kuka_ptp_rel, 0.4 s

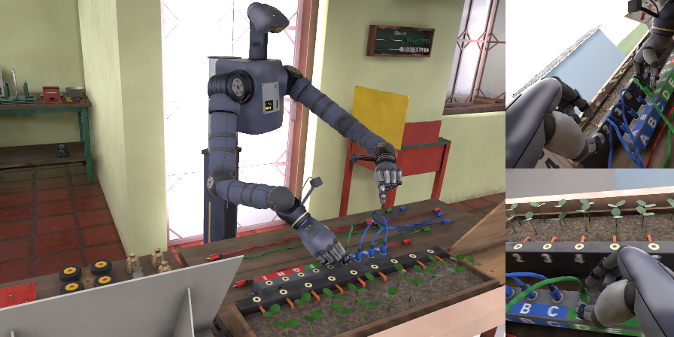R joints 13 22 18 84 39 -53 30, 620 -423 58, 45 51 -73, 77 -64 3, 15, tips 15 26 125, 15 68 126, 6 43 74, -9 40 66, -21 39 59. L joints 60 3 -69 57 114 -24 -69, 643 -189 155, 30 -57 -77, -18 76 -63, 15, tips 15 -26 124, 15 -68 125, 7 -44 74, -10 -40 66, -22 -39 60. Torso joints 719. Base. Camera 919 -1349 611, -51 80 -32, 83 55 4

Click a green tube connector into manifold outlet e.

R: PTP_REL {A1 -0.42, A2 4.32, A3 -1.99, A4 5.79, A5 -3.99, A6 -5.63, A7 -0.31}
L: PTP_REL {A1 -0.01, A2 -0.03, A3 0.04, A4 -0.07, A5 0.03, A6 -0.04, A7 -0.07}
L: GRIP(15.5)
